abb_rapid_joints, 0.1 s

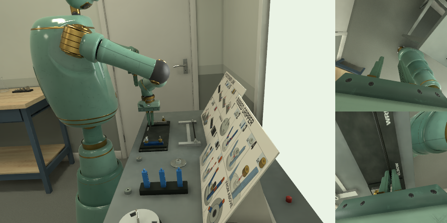R joints 68 14 -110 102 -145 86 0, 305 -20 45, 0 -1 -100, -95 30 0, 6. L joints 54 90 -75 123 101 -84 59, 301 422 172, 0 0 -100, 0 -100 0, 40. Torso joints 463. Base. Camera 126 -1168 508, 22 92 -33, 96 -26 -8
T_ROB_R: MoveAbsJ [68.0,13.9,-109.7,101.9,-145.1,85.9,-0.3], vmax, fine, tool0;
T_ROB_R: g_MoveTo 5.8;
T_ROB_L: MoveAbsJ [54.2,89.8,-74.9,122.8,100.9,-83.9,59.3], vmax, fine, tool0;
T_ROB_L: g_MoveTo 40.2;
Set_torso [463.2];
Set_base [0.0,0.0,0.0];

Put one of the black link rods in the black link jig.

T_ROB_R: MoveAbsJ [67.9,13.8,-109.7,101.7,-145.1,85.9,-0.4], vmax, fine, tool0;
T_ROB_R: g_MoveTo 23.8;
